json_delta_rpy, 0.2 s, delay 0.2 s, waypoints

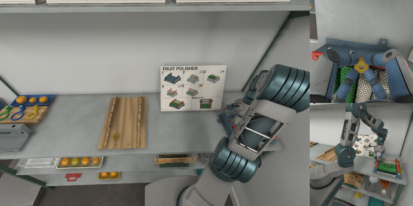R 445 -322 92, 0 0 -100, 79 -61 0, 22, tips 0 -20 156, 21 0 156, 0 20 155, -20 0 156. Base. Camera 20 158 719, 68 -4 -73, -5 -100 0

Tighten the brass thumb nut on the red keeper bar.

{"arm": {"position": {"x": 0.0, "y": 1.0, "z": 0.8}, "rotation": {"roll": 0.5, "pitch": -0.2, "yaw": -54.5}, "grip": 0.04, "thumb": {"thumb_x": 0.0, "thumb_y": 21.7, "thumb_z": -11.9}, "index": {"index_x": -32.6, "index_y": 0.0, "index_z": -21.9}, "middle": {"middle_x": 0.0, "middle_y": -31.8, "middle_z": -21.0}, "ring": {"ring_x": 31.9, "ring_y": 0.0, "ring_z": -21.0}}}
